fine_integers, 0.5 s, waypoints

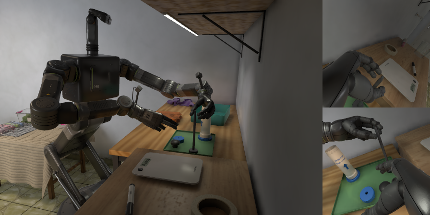R 500 21 115, 9 83 -56, 99 -11 -1, 96, tips 15 -12 123, 24 106 124, 6 106 126, -10 40 66, -21 39 59. L 653 28 183, -22 -86 -47, -97 25 0, 26, tips 15 -26 125, 24 -67 125, 6 -67 125, -10 -40 66, -22 -39 59. Base. Camera 1055 -819 437, -55 80 -24, 82 57 1
50018,2089,11479,-17311,-15496,-9173,9600,1475,-1173,12274,2389,10569,12433,593,10632,12550,-970,4019,6647,-2104,3866,5927,65324,2752,18281,13244,-17026,7986,2582,1520,-2644,12475,2370,-6736,12542,634,-6716,12546,-1016,-4047,6640,-2164,-3948,5936,0,0,0

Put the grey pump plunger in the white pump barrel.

50082,2133,11434,-17310,-15496,-9174,9600,1481,-1185,12270,2395,10565,12444,582,10621,12538,-978,4099,6602,-2076,3868,5927,65231,2763,18154,13280,-17148,7903,1432,1520,-3244,12475,2370,-6236,12542,634,-6216,12546,-1019,-4053,6656,-2133,-3908,5879,2,-3,-1
